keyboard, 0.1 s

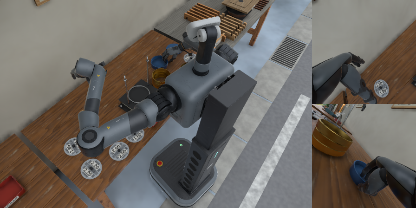R 93 1244 1283, -36 93 -7, -91 -36 -18, 20, tips 17 29 124, 25 65 125, 6 65 124, -14 65 121. L -366 924 803, 1 100 0, 66 0 -75, 96, tips 17 13 122, 29 -106 123, 6 -107 125, -18 -107 121. Base. Camera 1274, 0 82 58, 100 0 0

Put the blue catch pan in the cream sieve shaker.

R> f1
